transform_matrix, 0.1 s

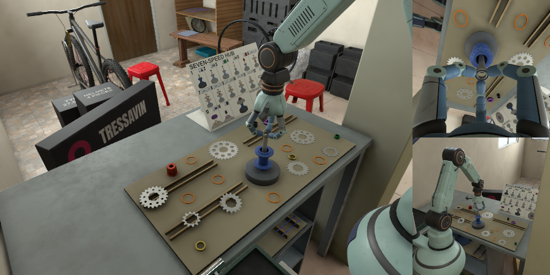R 429 1 996, 1 2 -100, 100 -6 1, 21, tips 0 -18 132, 17 9 132, -16 9 132. Base. Camera -4 570 1490, 65 -50 -58, -63 -77 -4
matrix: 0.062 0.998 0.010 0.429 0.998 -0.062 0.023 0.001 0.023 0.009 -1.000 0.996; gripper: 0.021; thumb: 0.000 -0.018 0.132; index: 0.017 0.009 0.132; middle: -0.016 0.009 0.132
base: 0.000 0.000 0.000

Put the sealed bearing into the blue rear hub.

matrix: 0.063 0.998 0.009 0.429 0.998 -0.063 0.021 0.001 0.022 0.008 -1.000 0.995; gripper: 0.007; thumb: 0.000 -0.015 0.130; index: 0.010 0.006 0.128; middle: -0.009 0.006 0.128
